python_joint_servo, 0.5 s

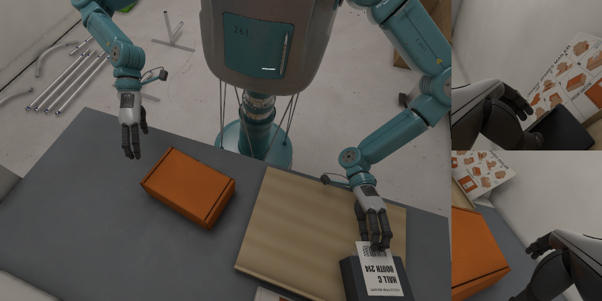R joints 50 64 -59 128 26 -50 53, 499 -214 918, 28 10 -95, 90 32 30, 93, tips 15 -7 124, 21 101 126, 4 100 126. L joints 42 60 -85 94 120 77 -45, 540 418 850, 84 28 -47, -44 -15 -88, 32, tips 15 -23 124, 21 -70 125, 4 -71 125. Torso joints 288. Base. Camera 784 156 1499, -49 -20 -85, -34 94 -3
right.servo_j([0.871, 1.125, -1.038, 2.227, 0.446, -0.880, 0.925])
right.gripper.move(0.093)
right.move_thumb(0.015, -0.007, 0.124)
right.move_index(0.021, 0.101, 0.126)
right.move_middle(0.004, 0.100, 0.126)
left.servo_j([0.726, 1.055, -1.482, 1.633, 2.089, 1.345, -0.782])
left.gripper.move(0.032)
left.move_thumb(0.015, -0.023, 0.124)
left.move_index(0.021, -0.070, 0.125)
left.move_middle(0.004, -0.071, 0.125)
torso.move(0.288)
base.move(0.000, 0.000, 0.000)

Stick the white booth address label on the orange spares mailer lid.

right.move_index(0.021, 0.100, 0.126)
left.servo_j([0.728, 1.056, -1.481, 1.633, 2.091, 1.342, -0.783])
left.gripper.move(0.023)
left.move_thumb(0.015, -0.028, 0.124)
left.move_index(0.021, -0.065, 0.125)
left.move_middle(0.004, -0.065, 0.125)
